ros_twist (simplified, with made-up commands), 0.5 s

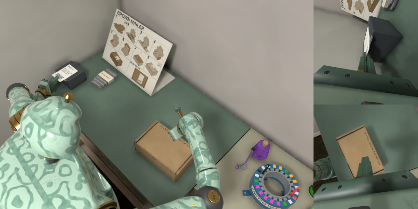R 507 -20 222, 10 42 -90, 99 -9 7, 0. L 300 771 88, 88 46 -9, -10 0 -99, 0. Base. Camera 10 -452 1258, 41 46 -79, 75 -66 0

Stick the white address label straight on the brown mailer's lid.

right_twist: {linear: {x: 0.000, y: 0.000, z: 0.000}, angular: {x: 0.00, y: 0.00, z: 0.00}}
right_gripper: {position: 0.000}
left_twist: {linear: {x: -0.015, y: 0.000, z: 0.110}, angular: {x: 0.00, y: 0.00, z: 0.00}}
left_gripper: {position: 0.000}
cmd_vel: {linear: {x: 0.000, y: 0.000}, angular: {z: -0.002}}
